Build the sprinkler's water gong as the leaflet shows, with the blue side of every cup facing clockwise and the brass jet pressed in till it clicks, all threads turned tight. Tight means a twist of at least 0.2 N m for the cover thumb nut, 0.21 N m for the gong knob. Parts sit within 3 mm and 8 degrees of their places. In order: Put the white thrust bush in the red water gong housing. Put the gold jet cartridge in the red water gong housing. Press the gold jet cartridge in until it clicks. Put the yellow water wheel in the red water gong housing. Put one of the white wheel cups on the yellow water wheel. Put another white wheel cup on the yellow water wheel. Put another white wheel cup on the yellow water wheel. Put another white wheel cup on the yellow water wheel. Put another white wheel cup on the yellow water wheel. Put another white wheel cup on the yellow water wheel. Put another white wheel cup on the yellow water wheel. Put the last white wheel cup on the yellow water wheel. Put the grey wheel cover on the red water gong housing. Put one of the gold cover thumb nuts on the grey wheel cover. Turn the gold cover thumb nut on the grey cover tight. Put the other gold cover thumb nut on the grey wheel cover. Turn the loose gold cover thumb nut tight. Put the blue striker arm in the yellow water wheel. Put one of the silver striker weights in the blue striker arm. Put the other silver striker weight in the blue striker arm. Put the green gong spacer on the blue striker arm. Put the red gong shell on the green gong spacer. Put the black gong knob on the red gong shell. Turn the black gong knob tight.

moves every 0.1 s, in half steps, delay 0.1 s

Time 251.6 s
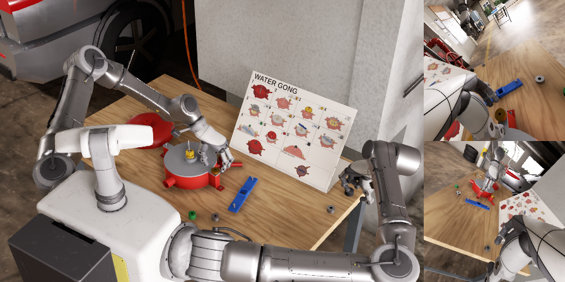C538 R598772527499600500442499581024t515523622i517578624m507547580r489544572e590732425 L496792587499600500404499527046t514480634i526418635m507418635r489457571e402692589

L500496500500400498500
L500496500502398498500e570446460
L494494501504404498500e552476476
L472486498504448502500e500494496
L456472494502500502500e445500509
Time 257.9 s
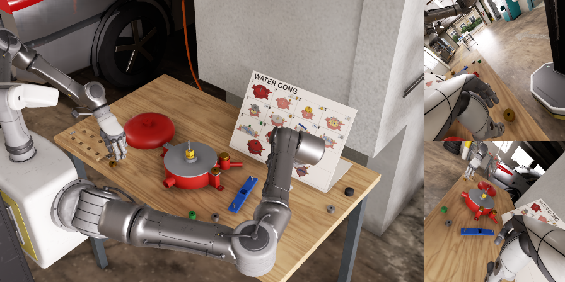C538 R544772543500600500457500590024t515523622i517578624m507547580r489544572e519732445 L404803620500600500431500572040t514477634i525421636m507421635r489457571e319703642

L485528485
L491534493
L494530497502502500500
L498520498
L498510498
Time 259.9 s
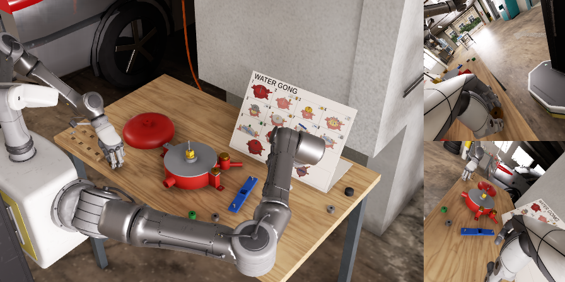C538 R544772543500600500457500590024t515523622i517578624m507547580r489544572e519732445 L401812617500600501432499573021t515470634i526434635m507432635r489456569e319708643

L500496498t500495499i499503499r500500497e514486501
L500486498r500499497e504488498
L500472500500496498500
L508454501500482500500e483478491
L524438504500466500500e487464489
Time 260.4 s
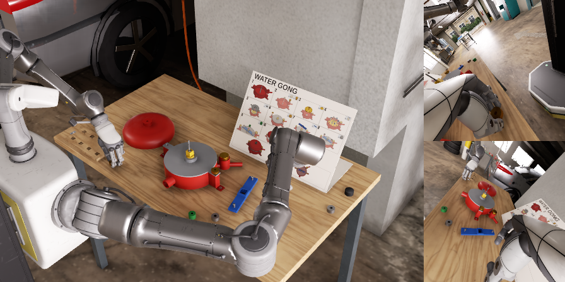C538 R544773543499600500457500590024t515523622i517578624m507547580r489544572e519732445 L402809617500600501431500572021t515470634i526433635m507432635r489456565e320704642

L545436506498452500500t501493499e511448489
L557444509500442500500r500499499
L565456512500436500500t501492498i499504499r500499498
L563468510500438500500t501492498
L551478507500448500500m499503499
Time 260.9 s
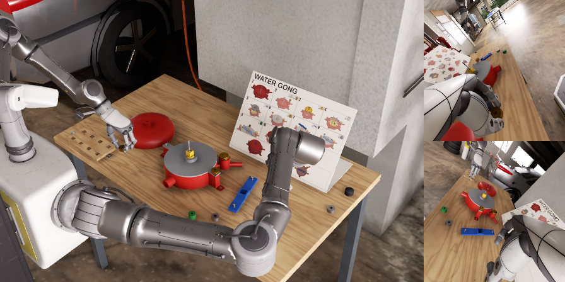C538 R544772543500600500457500590024t515523622i517578624m507547580r489544572e519732445 L414794620500600500406500533021t515470634i526433635m507432635r489455563e325690639

L543482506502456498500t501493498r500500499
L539486507502460498500e547478492
L547488508502454500500e552488495
L555490511502444500500e566492494
L567490512502438500500e578500495
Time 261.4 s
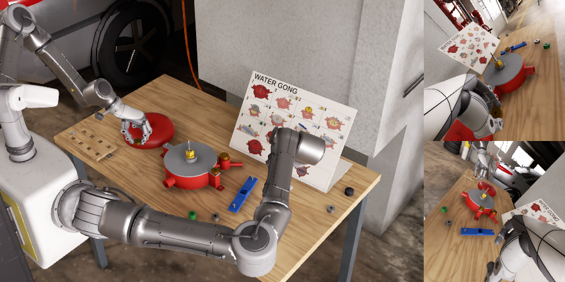C538 R544772543500600500457500590024t515523622i517578624m507547580r489544572e519732445 L428790622500600499401500489021t515469634i525433635m506432635r489454562e341679635

L576492513502436500500e582514497
L575500511502442500500e582528501
L571508510502450500500e582540501
L553512507502464498500e561542505
L528516503502480498500e537538507
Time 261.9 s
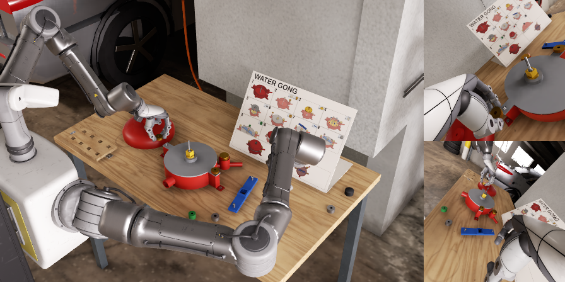C538 R545772543500600500457500590024t515523622i517578624m507547580r489544572e519732445 L448789626499600499421499438021t515469634i525433635m506432635r489454562e361682634

L510510501e517526507
L500504500t500495499i500504499m501502499
Lt500495499r500500501
Lt500495499r500500502
Lt500495499
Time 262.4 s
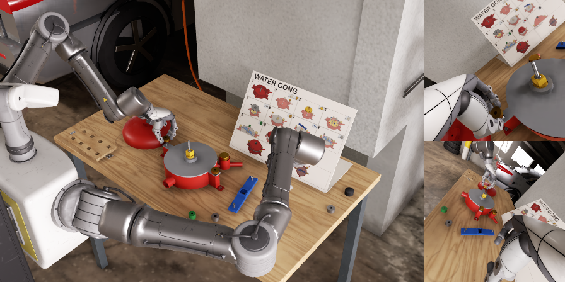C538 R544772543500600500457500590024t515523622i517578624m507547580r489544572e519732445 L452791627500600500427500432021t515469634i526433635m507431635r489454562e366687635

L498504498498498500500
L498510500496498500500
L498516500496500498500
L496518500
L496510500
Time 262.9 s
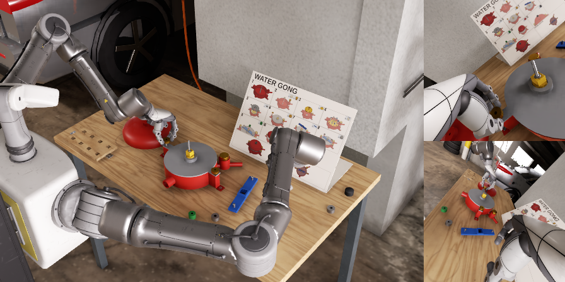C538 R545772543499600500457499590024t515523622i517578624m507547580r489544572e519732445 L452794626500600498427499431021t515470634i526433635m507432635r489454564e366689636

hold
L498498498
hold
L498498498500502500500t500493499r500501501
L496498498502534500500t501488497i499505499m499504499r500501500e471518515
L494498497504576500500t501483495i498508498m499507498r500500499
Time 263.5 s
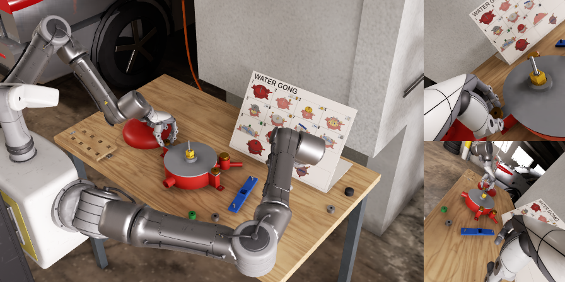C538 R544772543500600500457500590024t515523622i517578624m507547580r489544572e519732445 L452795626500600498427499432021t515470634i526434635m507432635r489455564e366691637

L492498501504598500500t502482495m499508498r500499497
L494498503502602500500t501481494i498509497m500510496
L496498504500602498500t502480493i498511496m500511495r500499498
L498498504498604498500t502479493i498512496e546472478
L498498504498604500500t502479493r500499499
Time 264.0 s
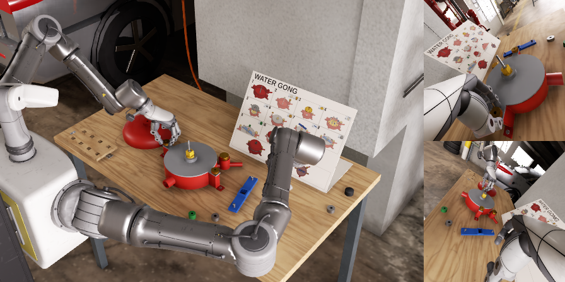C538 R544772543500600500457499590024t515523622i517578624m507547580r489544572e519732445 L451795626500600501400500509019t516468634i525434635m507432635r489454561e358690638

L500496504500604500500t502478493i498510497m500510497e563518488
L500496504500604500500t502478493e549558506
L501496506500602502500t502477493m500508497e547584512
L500498504500602502500t502477492i498511496m499509496e557590505
L500498504500602502500t501478493i498512496e573576487
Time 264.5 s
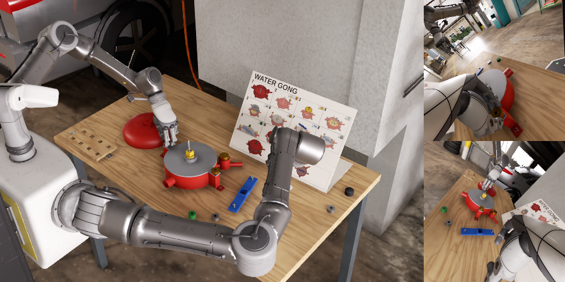C538 R544772543500600500457500590024t515523622i517578624m507547580r489544572e519732445 L452795626501600500452500587018t516468634i526434636m507433635r489453560e371697637

L500498502500602502500t501479493i498513495e584566474
L502498498502600502500t501480493i498514495
L500498498500568502500t501480493
L500498498500528502500t501480493
Lt501480493
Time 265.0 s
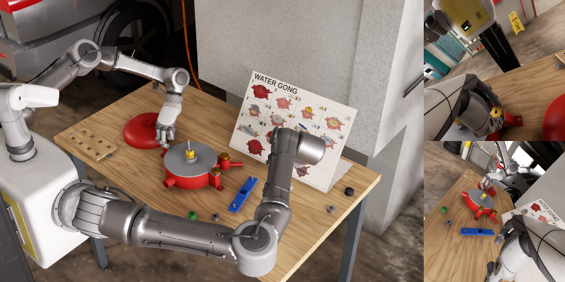C538 R545773543500600500457500590024t515523622i517578624m507547580r489544572e519731445 L452795627500600500534500594018t516467634i526433636m506433635r489453560e388711632

Lt501480493
Lt501483494i498511496m500509496
L500498498500496500500t500493498i499505499m500504499
L500498498500492500500t500500501i500499500m500499500
L500498500502482498500t500501500
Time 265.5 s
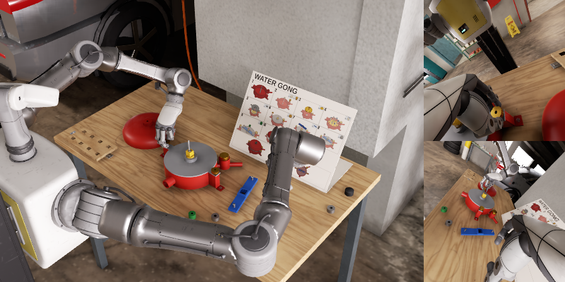C538 R544772543500600500457499590024t515523622i517578624m507547580r489544572e519731444 L452795627500600500536500593019t516468634i527433636m506433635r489453560e389711631

L498498500502468498500i500499500m500499500
L496498500500440500500m500499500
L496498502500412500500t500502500i499499500m500498500
L494498503500396498500t499506500i499493499m500494500r500501502e415476534
L492498501500392496500t499508500i499490499m500492500r500502506
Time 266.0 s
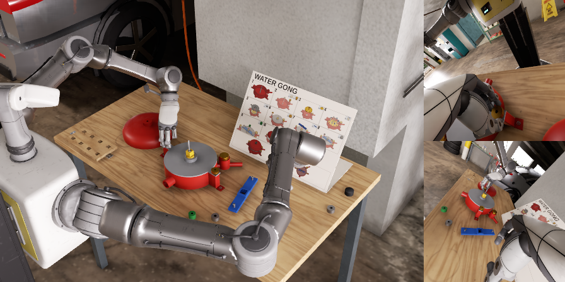C538 R545773543499600500457499590024t515523622i517578624m507547580r489544572e519731444 L452796627499600501491499600023t515470634i527430636m506430636r489453560e378708637

L494496499500392496500t499505500i499492499r500503507
L496496498498392498500i500497500r500502507
L496498498500392498500i500501500
L496498496500392498500r500500503
L497496494500392498500
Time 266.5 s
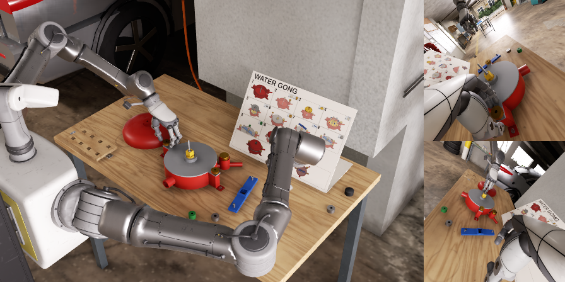C538 R544772543499600500457499590024t515523622i517578624m507547580r489544572e519732444 L452796627499600500411499545039t514476634i526421635m506422636r489456570e359696640

L497498494502392498500
L500498498502392498500e564446456
L498496500502392498500e554484473
L494500501502392502500e545518492
L494502499502392504500e548546502
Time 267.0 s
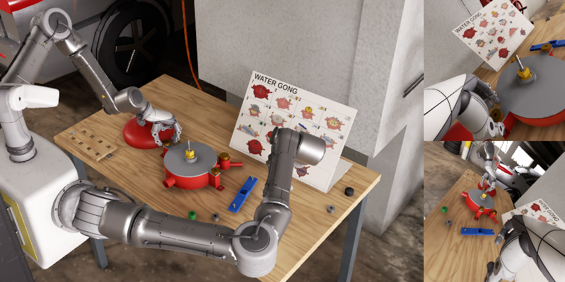C538 R545772543499600500457499590024t515523622i517578624m507547580r489544572e519732445 L453795626502600498415501448038t514476634i526422635m506422636r489456571e370681631

L494504497502392504500
L496502496502392502500
L500498498502392502500
L500498500502396502500
L498500498502430504500
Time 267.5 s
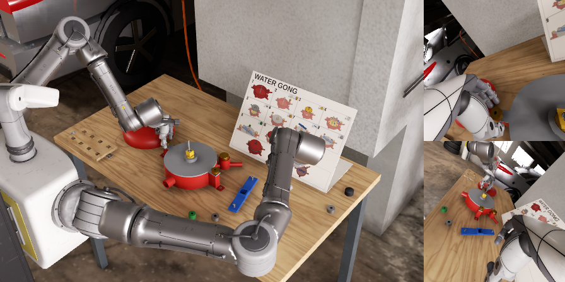C538 R545772543500600500457500590024t515523622i517578624m507547580r489544572e519732445 L452795626501600499500499400038t514476634i526422635m506422636r489456571e386688626

L496500498500470502500
hold
hold
Lm500502499
Lt501496500i500504500m500505499
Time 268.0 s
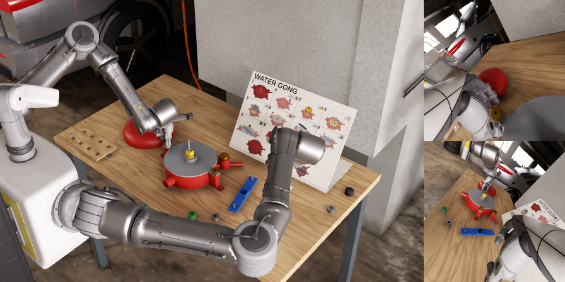C538 R544772543500600500457500590024t515523622i517578624m507547580r489544572e519732445 L452795626501600500532499405038t514476634i526422635m506422636r489456571e392690623

Lm500505500
Lt501496500i500504500m500504500
Lt500497500i500504500m500504500
Lt500497500i500504500m500504500
Lt500497500i500504500m500504500
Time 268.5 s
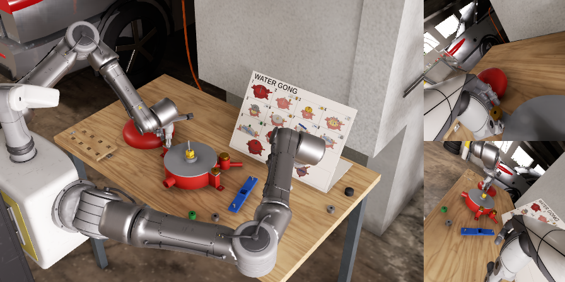C538 R544772543499600500457499590024t515523622i517578624m507547580r489544572e519732445 L452795626500600500531500405028t515472634i526427635m506429635r489456571e392690623

Lt501497500i500504500m500499500
L498498498t501497500i500504500m500499500
Lt500501500i500505500
Lt500496499i499502499m500504499
Lt501490497i499504498m500506498r500500497
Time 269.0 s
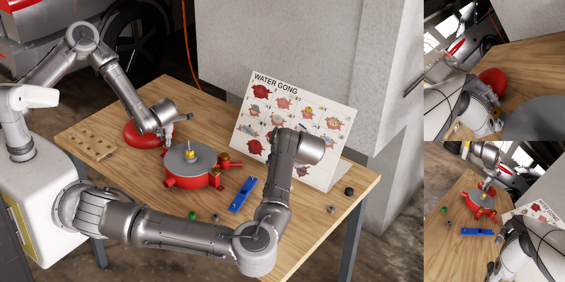C538 R544772543499600500457499590024t515523622i517578624m507547580r489544572e519732445 L452795626500600500531500405023t515469634i526432636m506429635r489456571e392690623

L498498498500504500500t501484495i498507497m500509497
L498498498500536500500t501486496i499507498m500507497r500500497e487492507
L496498498500578500500t501487497m500508497r500500497
L494498499500602500500t501486496i499508498r500500497e433492538
L494498499500608498500t501484495m500509496r500499497
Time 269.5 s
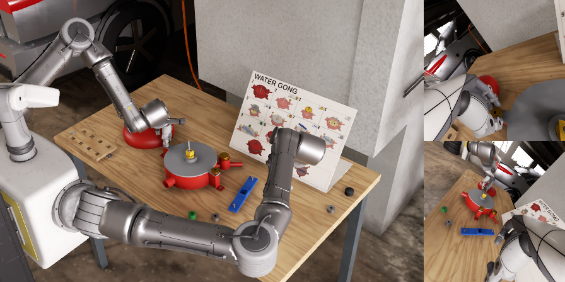C538 R545772543499600500457499590024t515523622i517578624m507547580r489544572e519731445 L452795626499600500493500400019t516467633i526432635m507431635r489456566e388688625

L496498498500608498500t501482494i498510497m500510496r500499497e395530562
L496498500498608498500t501481494m500511496r500499497
L494498503498608498500t501481494r500499497
L494498503500608498500t501481494e432504520
L496498502498608498500t501481494r500499498
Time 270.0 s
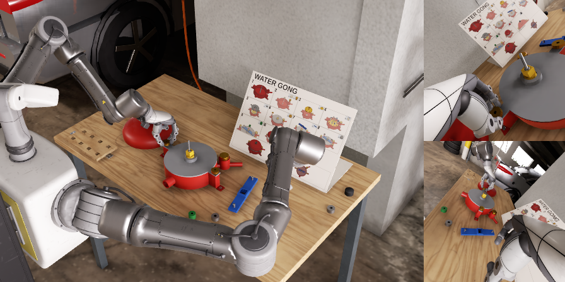C538 R544772543500600500457499590024t515523622i517578624m507547580r489544572e519732445 L451795626499600501412500453018t516467633i525433635m507431635r489455561e363692638

L498498502498608500500t501480494r500499499
L498498504498606498500t501480494
L500498504498606498500t501480493e549500488
L502496504498608500500t501480493e554528495
L502496504498608500500t501479493m499509496e551560505
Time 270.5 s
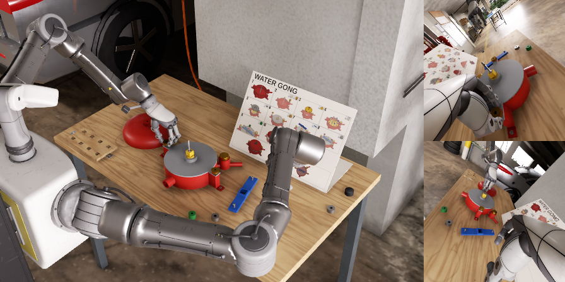C538 R544772543500600500457500590024t515523622i517578624m507547580r489544572e519732445 L451795626501600501414500551018t516468634i525434635m507432635r489454560e363689636

L500498504498608502500t501479493i499508497e551584509
L502498504500606502500t501479493e564592502
L502498502500606502500t501480493
L502498498500604502500t500481493i498510497
L504498498500570502500t500481494
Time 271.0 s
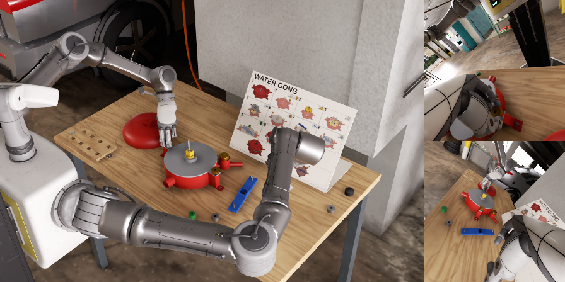C538 R544772543500600500457500590024t515523622i517578624m507547580r489544572e519732444 L451796627501600500497500600018t516466633i526433635m506432635r489454560e377706637

L502496498498528502500t500481494
Lt500481494
Lt500481494
Lt500486496i499507498m500506498
L500498498502496498500t500494498i499503499m500503499
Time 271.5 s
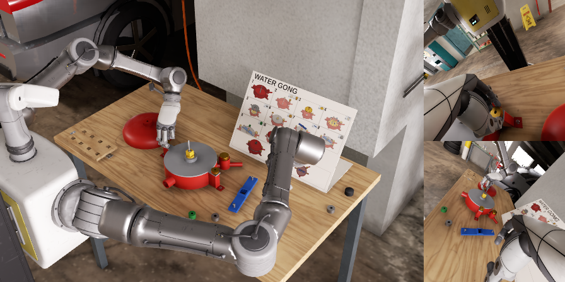C538 R544772543500600500457500590024t515523622i517578624m507547580r489544572e519731445 L451796627499600500519500598018t516467633i526433635m506432635r489454560e386709633

L500498498502492498500t500501500i499500500m500500499
L500498498500482500500i500499500m500499500
L500498498500468500500
L498498500500438498500t500500499i500499500m500499500
L496498502500406498500t500501500i500498500m500498500
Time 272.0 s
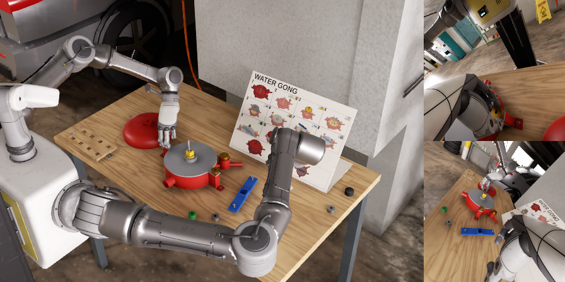C538 R545773543499600500457499590024t515523622i517578624m507547580r489544572e519732444 L452796627499600501500499600023t515469634i526431635m506431635r489454560e382708635

L494498503500388498500t499505500i500493500m500494500r500501502
L494496501500384498500t499507500i500491499m500493500r500501505
L494496499500384496500i500494500r500501506
L496496496500384496500t500502500i500498500r500501506
L498496496500384496500m501499501r500501505
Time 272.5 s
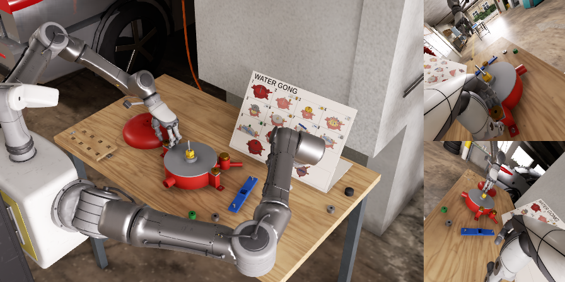C538 R544772543499600500457499590024t515523622i517578624m507547580r489544572e519732444 L451796627499600500413499550038t514476633i526422635m506423635r489455566e361698640

L500498496500384498500t500500501r500501504
L500496496500384498500e556436457
L500496498502384498500e550476473
L494500501504384502500e542522496
L492502501502384504500r500500501e547552506
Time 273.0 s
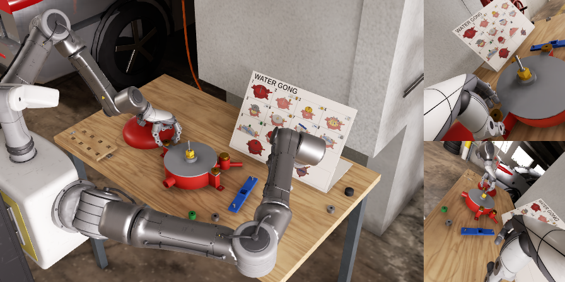C538 R545772543499600500457499590024t515523622i517578624m507547580r489544572e519732445 L453795626501600499415500447038t514476634i526422635m507422636r489456571e367683633

L492504499502384502500
L496502496502384502500
L502498498502384502500e602510451
L500498498502388502500
L498498498502424504500
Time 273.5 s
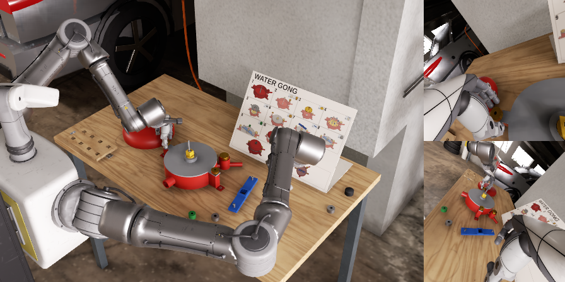C538 R545772543500600500457500590024t515523622i517578624m507547580r489544572e519732445 L452795626501600499508499400038t514476634i526422635m507422636r489456572e385690628

L496500498500470504500
hold
hold
Lt500498500m500502500
Lt501495500i500504500m500505500
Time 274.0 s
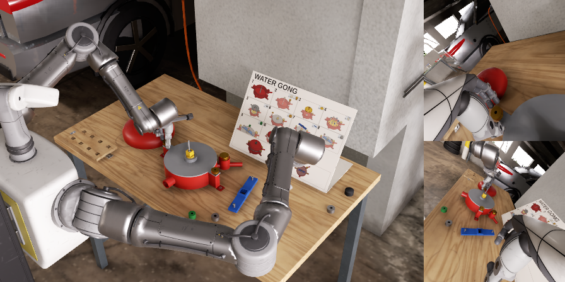C538 R544772543500600500457500590024t515523622i517578624m507547580r489544572e519731445 L452795626500600500531500405038t514476634i526422635m507422636r489456572e392692624

Lt501494500m500506500
Lt501495500i500504500m500506500
Lt501495500i500504500m500506500
Lt501496500i500504500m500506500
Lt501496500i500504500m500500499
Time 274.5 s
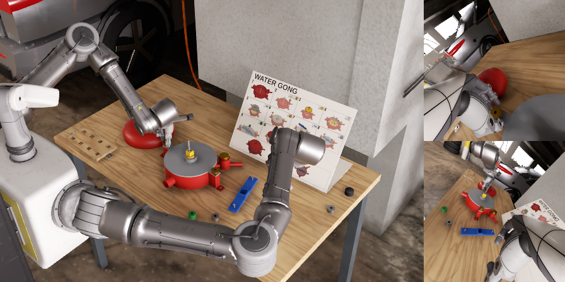C538 R544772543500600500457500590024t515523622i517578624m507547580r489544572e519732445 L452795626500600500531500405023t515469634i526428635m507430636r489456572e392692624

Lt500501500i500504500
Li500504500
Lt500498500i499500500
Lt501490498i499503499m499504499r500500499
Lt502484496i499506498m499507498r500500497
L498498500500502498500t502483495i499508498m500508498
L498498500500536498500t501483495m500508497r500500497e485492507
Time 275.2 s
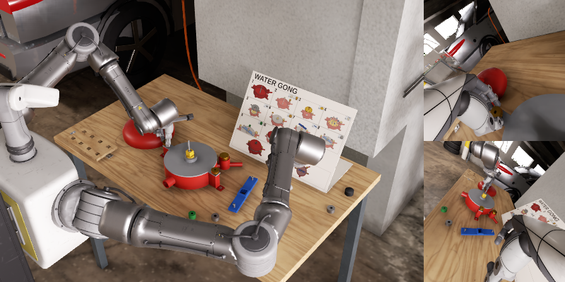C538 R544772543499600500457499590024t515523622i517578624m507547580r489544572e519732445 L452795626500600500531500405020t516467634i526432635m506430635r489456570e392692624

L496498498500578500500t501484495r500500497
L496498498500600500500t501482495i499508498m500509497r500500497
L496498500500608498500t501480493i498509497m500510496r500500497e418500544
L496498500500608498500t502478493i498510497m500511496r500499497
L496498498498608498500t502477492r500499497e396526550
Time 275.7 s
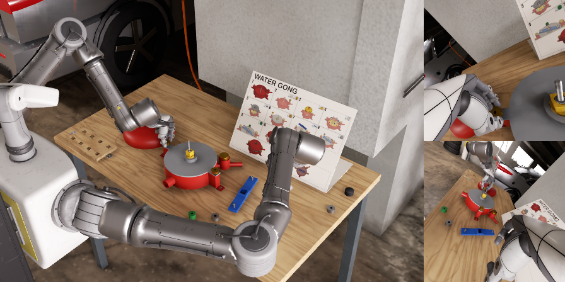C538 R544772543499600500457499590024t515523622i517578624m507547580r489544572e519731445 L452796626500600500463500407018t516466634i526433635m507431635r489456565e378689631

L496498500498608498500t502477492r500499497
L496498502500608498500t501477492
L496498502500608498500t501477492r500499498
L498498502498608498500t501477492
L500498504498608498500t501477492r500499499
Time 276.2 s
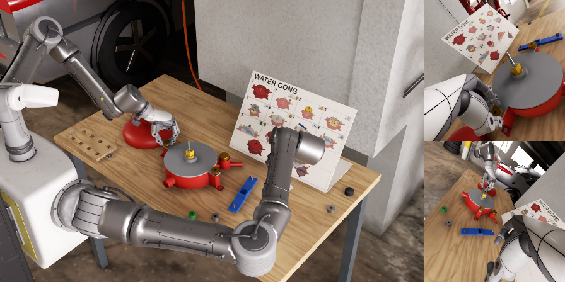C538 R544772543500600500457499590024t515523622i517578624m507547580r489544572e519732445 L451796626499600501402500482018t516466634i526432635m507431635r489454561e357692639

L500498504498608500500t501477492e564482476
L502496504498606500500t501477492e563516488
L502496502498606500500t501477492e555554503
L502498502500608502500t501477492e553584509
L502498502500608502500t501476492e562592502
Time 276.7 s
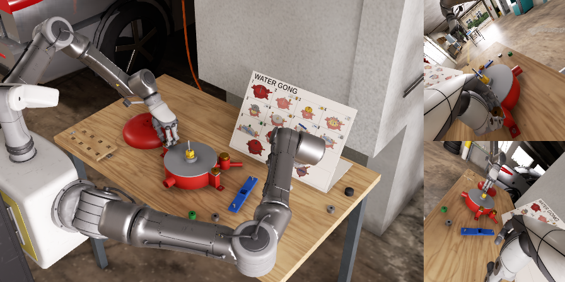C538 R545772543500600500457500590024t515523622i517578624m507547580r489544572e519732445 L451796627501600500433501574018t516467635i525433635m507432635r489454560e368693636

L502498502500606502500t501476492
L504498498500604502500t501477492e590564472
L504498496500570502500t500478492i498511496m499511495
L502498496500526502500t500478492
Lt500478492
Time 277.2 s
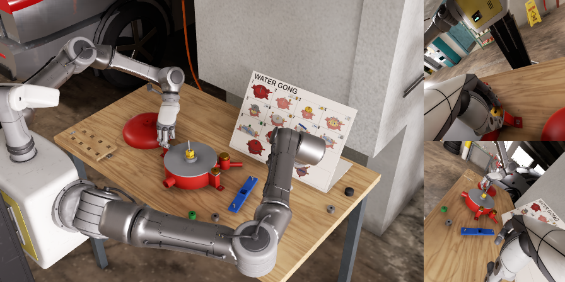C538 R545773543499600500457500590024t515523622i517578624m507547580r489544572e519732445 L452796627500600500517500599018t516466634i526432635m507431635r489454560e384709634

L500496498500500500500t500477492m500510496
Lt500477492i499510497
Lt500480494i499508498m500508497
L500498498500496500500t500492498i499504499m500504499
L500498498500492500500t500501500i499500500m499500500
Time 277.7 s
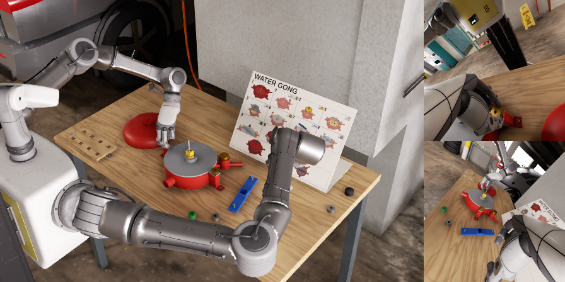C538 R544772543500600500457500590024t515523622i517578624m507547580r489544572e519732444 L452796627500600500520500598018t516466634i526432635m506432635r489454560e385709633

L500498498500480498500i499500500
L500498498500468498500i500499500m500499500
L498498500500438500500t500500499
L498498502500406500500t500501500i500498500m500497500
L494498503500388498500t499506500i500494500m500494500r500501502
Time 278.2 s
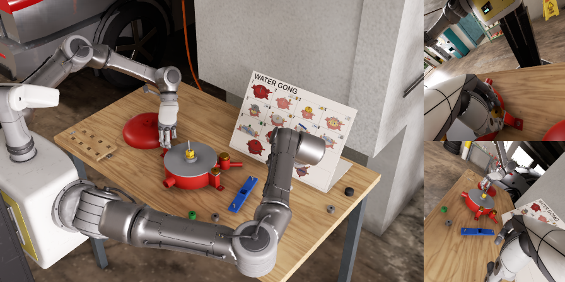C538 R545773543499600500457499590024t515523622i517578624m507547580r489544572e519732444 L452796627499600501491499600023t515469635i526430636m506430635r489454560e379708636

L492496499500384496500t499509500i499490499m500492500r500501505
L494496497500384496500t499506499m501495500r500501506
L498496496500384498500t500502500i500498500r500501506
L500496496500384498500r500501505
L500496496500384498500r500501504
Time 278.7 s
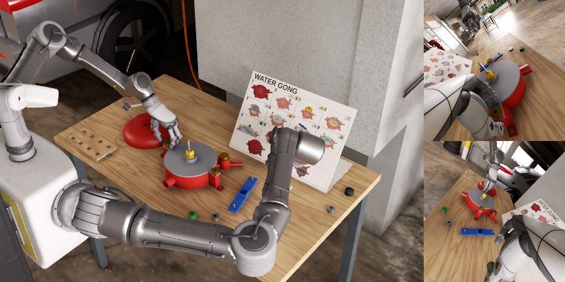C538 R544772543500600500457500590024t515523622i517578624m507547580r489544572e519732444 L451796627499600500409499540039t514477634i525420635m507422635r489455567e359695640

L500496496502384498500r500501503e564428450
L500496500504384498500e565460460
L496500502504384500500e553506483
L494502501502384500500e547548504
L492502499502384502500e553566507
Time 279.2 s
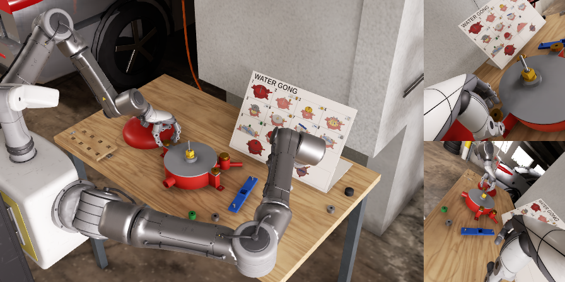C538 R545772543499600500457499590024t515523622i517578624m507547580r489544572e519732445 L453795626501600499422501438038t514476635i526422635m507422635r489457571e371682631

L496502496502384504500
L498500498500384504500
L500498498502388502500e586518456
L498498496502424502500
L498498498502470502500
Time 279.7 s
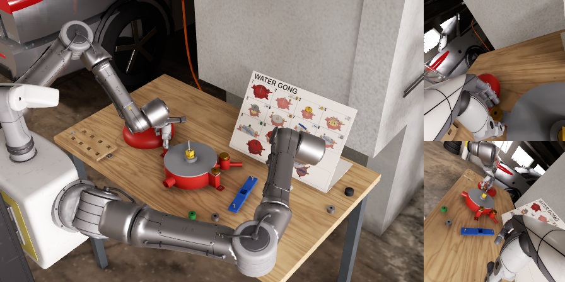C538 R545773543500600500457500590024t515523622i517578624m507547580r489544572e519732445 L452796627501600499518499402038t514476635i526422635m507422635r489457571e388692627

L496498500
hold
L498498498500500500500t500498500i500501500m500501500
Lt501494500i500504500m500504500
Lt501494500i500505500m500505500
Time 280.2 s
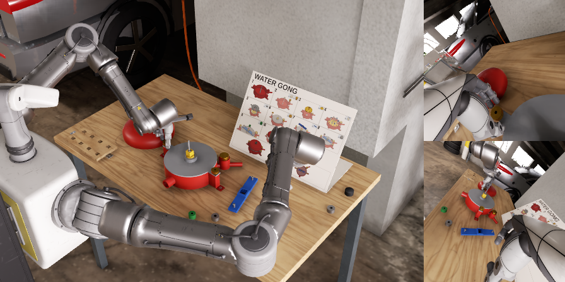C538 R544772543500600500457500590024t515523622i517578624m507547580r489544572e519732445 L452796626500600500531500405037t514476635i526422635m507423635r489457571e391693625

Lt501494500i500505500m500505500
Lt501495500i500505500m500505500
Lt501496500i500505500m500505500
L498498500t500498500i500505500m500505500
Lt500500499i500505500m500500499
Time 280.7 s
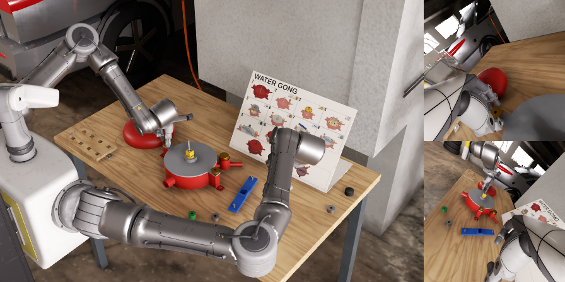C538 R544772543500600500457500590024t515523622i517578624m507547580r489544572e519732445 L452796626500600500531500405022t515468635i526430635m507430636r489457571e391693625

Lt501492498i500503499m500503498
Lt502483495i499505498m500507497r500500497
L498498498500502500500t502480494i498507497m499509497
L498498498500536500500t502483495i499506498r500500497
L498498498500580500500t501484495i499507498r500500497e452490526
L496498498500602500500t501484495i499508498r500500497
